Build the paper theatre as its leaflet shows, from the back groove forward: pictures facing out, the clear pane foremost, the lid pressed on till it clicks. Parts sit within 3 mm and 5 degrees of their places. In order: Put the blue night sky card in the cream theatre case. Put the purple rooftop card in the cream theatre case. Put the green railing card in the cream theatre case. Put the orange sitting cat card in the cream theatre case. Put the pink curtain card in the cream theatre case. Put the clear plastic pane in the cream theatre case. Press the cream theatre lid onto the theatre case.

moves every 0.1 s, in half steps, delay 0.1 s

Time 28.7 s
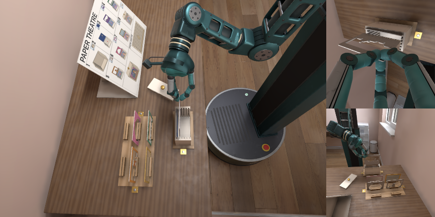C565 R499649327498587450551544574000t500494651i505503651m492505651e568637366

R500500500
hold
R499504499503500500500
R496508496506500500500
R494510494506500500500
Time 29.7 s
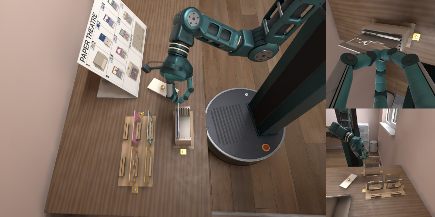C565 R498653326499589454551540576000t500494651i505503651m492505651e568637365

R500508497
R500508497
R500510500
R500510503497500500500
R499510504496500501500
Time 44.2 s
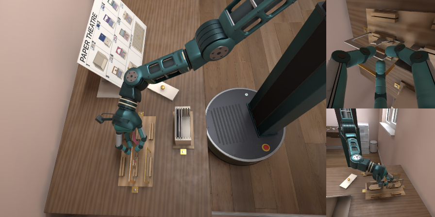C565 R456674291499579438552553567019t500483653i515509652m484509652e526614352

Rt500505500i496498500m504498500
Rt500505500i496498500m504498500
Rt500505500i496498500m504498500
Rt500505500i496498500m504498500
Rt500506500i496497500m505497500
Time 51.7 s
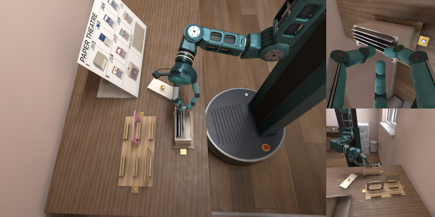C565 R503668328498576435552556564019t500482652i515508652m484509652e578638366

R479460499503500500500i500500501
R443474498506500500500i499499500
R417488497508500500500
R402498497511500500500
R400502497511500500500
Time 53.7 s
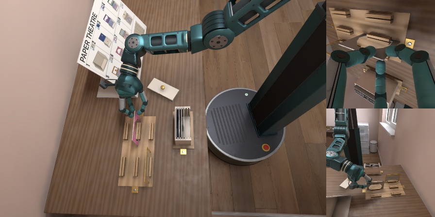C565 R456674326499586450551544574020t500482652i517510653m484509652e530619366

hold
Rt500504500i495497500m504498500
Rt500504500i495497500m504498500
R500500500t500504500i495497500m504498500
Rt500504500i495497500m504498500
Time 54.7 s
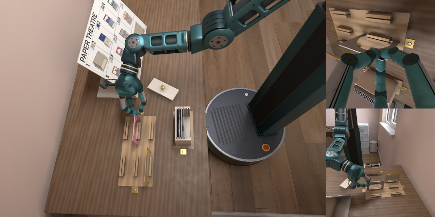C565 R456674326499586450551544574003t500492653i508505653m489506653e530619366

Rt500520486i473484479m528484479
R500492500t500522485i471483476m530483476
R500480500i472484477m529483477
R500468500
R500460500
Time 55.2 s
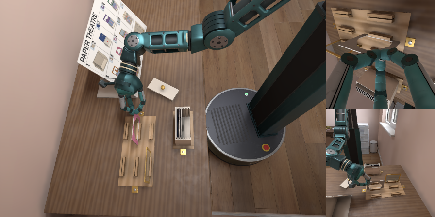C565 R456671326499586450552544574000t500494651i505503652m492505652e531619366

R500450500
R500434500
R508426500
R524426501
R548442499
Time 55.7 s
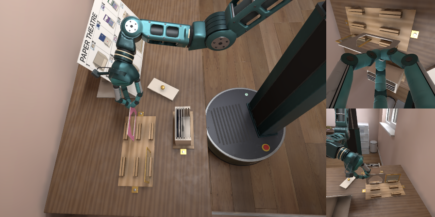C565 R457654326499586450551544574000t500494651i505503652m492505652e532620366

R575468500
R592490500
R596498502
R599500502
R599502502
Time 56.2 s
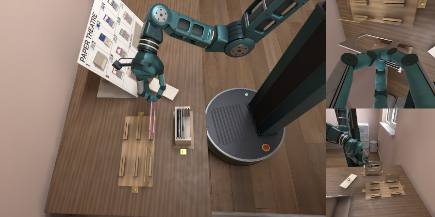C565 R479648327498587450551544574000t500494651i505503652m492505652e548630366

R596502502
R593502499
R579506499
R555510501
R530510501
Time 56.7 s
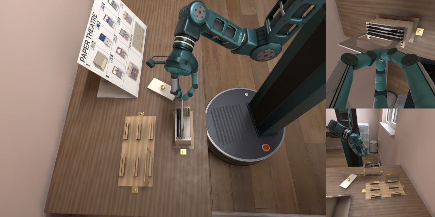C565 R504649327498586450551544574000t500494651i505503652m492505652e570637365

hold
hold
hold
hold
R500504500
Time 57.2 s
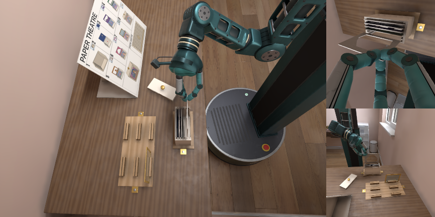C565 R506650327499586450551544574000t500494651i505503652m492505652e574638365

R499508501497500500500
R497510503494500500500
R497510503494498500500
R497510503
R499512501497500500500
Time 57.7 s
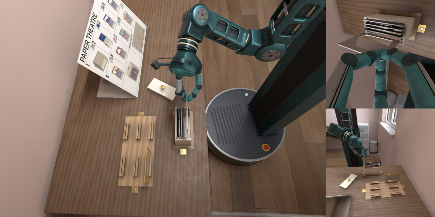C565 R505652328500585447551546573000t500494651i505503652m492505652e575638366

R500512500
R500510500
R500508503
R500508503
R500510503
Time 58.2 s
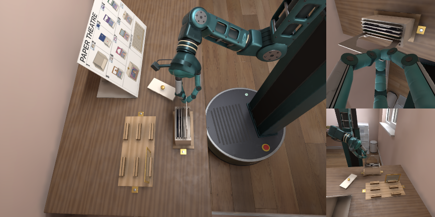C565 R505655328499584446551547572000t500494651i505503652m492505652e576638366

R501510501
R501508499503500500500
R500508494504500501500
R500506494504500501500
hold
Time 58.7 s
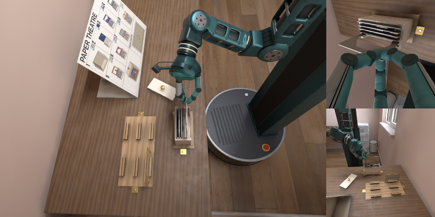C565 R505657328499585448551546573000t500494651i505503652m492505652e577638365

hold
R499510499503500500500
R497520497
R500526497503500500500
R501530499
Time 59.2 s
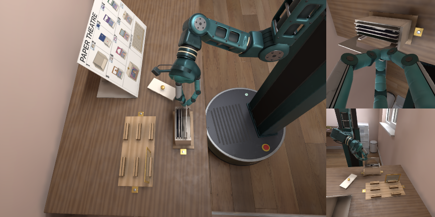C565 R505660327499586449551544574000t500494651i505503652m492505652e577638365

R500532500
R500532500
R500526500
R500518500
R500510500
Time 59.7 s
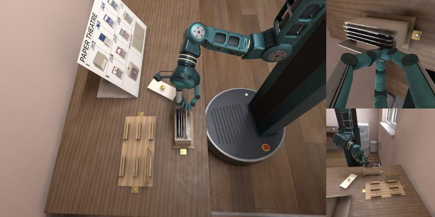C565 R505668327499587450551543574000t500494651i505503652m492505652e579638365

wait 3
Rt500518488i476486480m526485480
R500498500t500506494i489493490m513492490
Rt500493500i504503499m498501499
Rt500489501i510506501m493504500
Rt500490502i512507502m492505501
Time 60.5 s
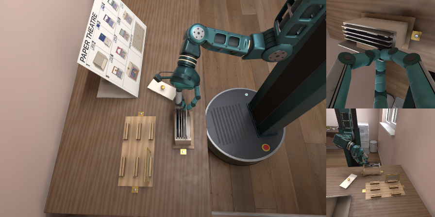C565 R505669327499587450551543574003t500490650i507504651m490506652e579638365

Rt500493502i511506502m492504501
Ri505503501m497502501
Rt500499500
hold
R500500500
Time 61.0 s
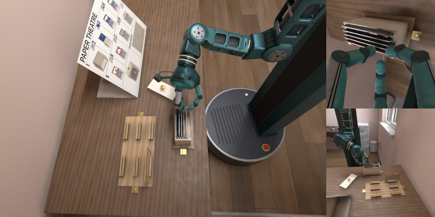C565 R505669327499587450551543574021t500481653i517510652m483510653e579638365

R499484499i500500501
R497462497i499500500
R481460482m501500500
R456476457496500499500
R436490437493500499500
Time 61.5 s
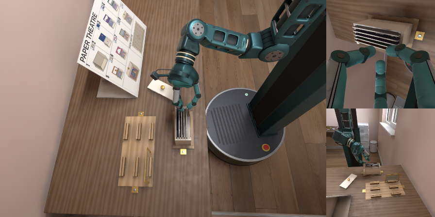C565 R502662324499586450551544574021t500482652i517510653m484509653e576638365

R427500429493500502500
R424504426493502502500
R426504427493502502500
R427502429493502502500
R427504429
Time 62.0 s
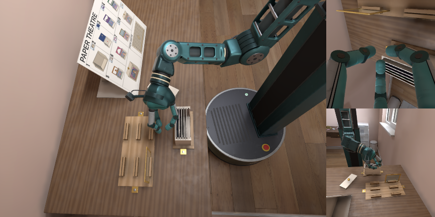C565 R482662305500583444551548571021t500481652i517510653m484509653e558634361

R434512436496502501500
R450526451496500501500
R469536472496500501500
R486538489
R496536499
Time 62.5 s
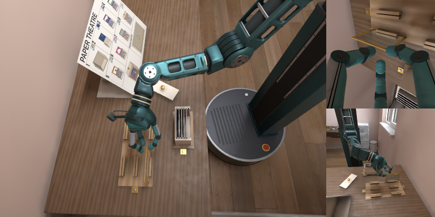C565 R469668291500581441551550570021t500481652i517510653m484509653e542626354

R501532501
R501524501
R500512500
hold
R500500500
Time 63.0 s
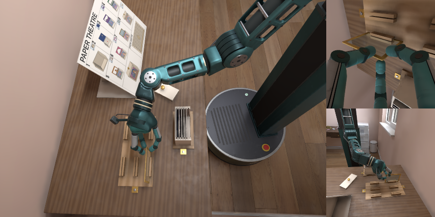C565 R469674291499581441551551569021t500481652i517510653m484509653e542626353

hold
Rt500505500i496497500m505497500
hold
Rt500505500i496497500m505497500
Rt500505500i495497500m505497500
Rt500505500i495497500m505497500
Rt500505500i495497500m505497500
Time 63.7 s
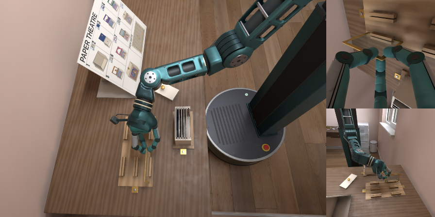C565 R469674291499581441551551569009t500487652i512507653m489506653e542626353

Rt500505500i495497500m501499499
Rt500506500i499500500
Rt500505497i493496496m510494495
Rt500513492i483490488m521488487
Rt500520485i473485478m530483477
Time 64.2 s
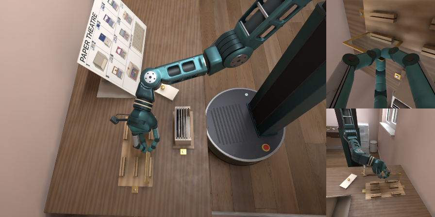C565 R469674291499581441551551569002t500493653i508505653m490506654e542626353

Rt500521485i473484477m531482475
R500492500
R500478500
R500464500
R500458500
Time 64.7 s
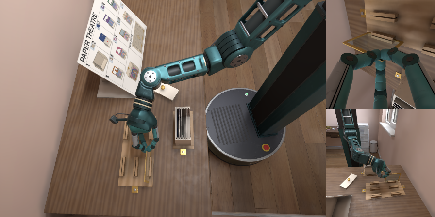C565 R469672291499581441551551569000t500494651i506503651m492505653e542626354

R500446500
R500430500
R509422508
R523426522
R543446539
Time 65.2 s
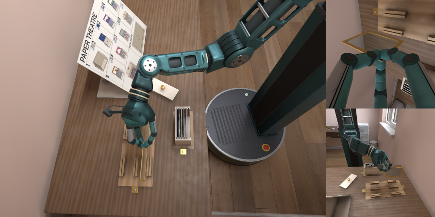C565 R470656292499581441551551569000t500494651i506503651m492505653e543627354

R561472554
R573492566
R576500568
R574502567
R574502567
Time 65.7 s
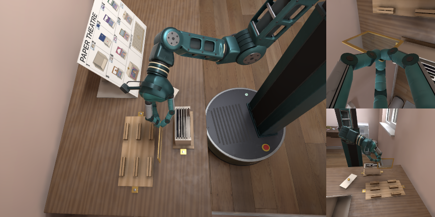C565 R486648307498581441551551569000t500494651i506503651m492505653e557634361

R574502567
R573502566
R563506556
R543512539
R521512521
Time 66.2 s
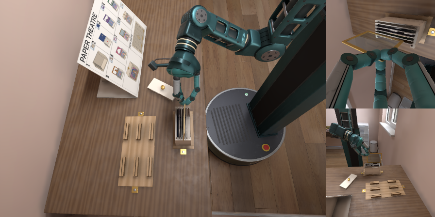C565 R505648325498581441551551569000t500494651i506503651m492505653e575638365

R507506507
R501502501
hold
hold
R501502499
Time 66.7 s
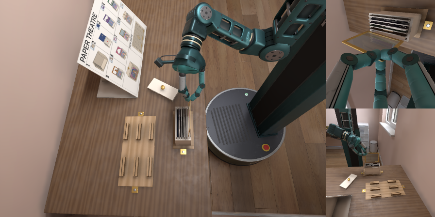C565 R508650327499581441551551569000t500494651i506503651m492505653e578638365

R500506497504496499500
R500510494507494498500
R499508496506498500500
R500508497504500501500
R501508499
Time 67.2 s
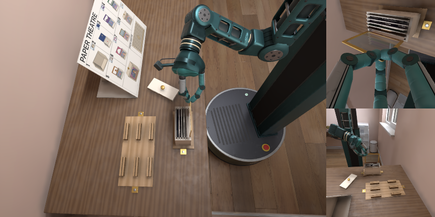C565 R508652327501583444550548572000t500494651i506503651m492505653e577638365

R500510500
R499510499
R499508496
R500508497
R501510501
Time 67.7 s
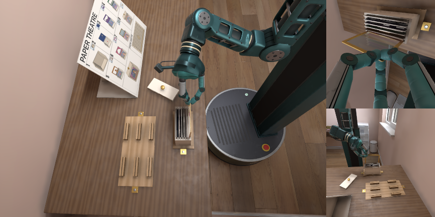C565 R508654326500584445549548573000t500494651i506503651m492505653e578638365

R500512503497500500500
R500512503494500500500
R500508503
R500504503
hold
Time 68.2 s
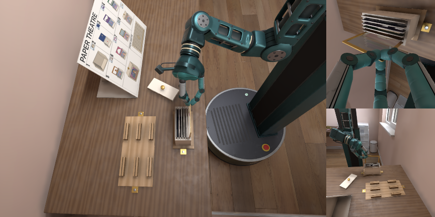C565 R508657327500582443549549572000t500494651i506503651m492505653e579638365

hold
R499510501497500500500
R496520504
R494526503497500500500
R496530501497500500500
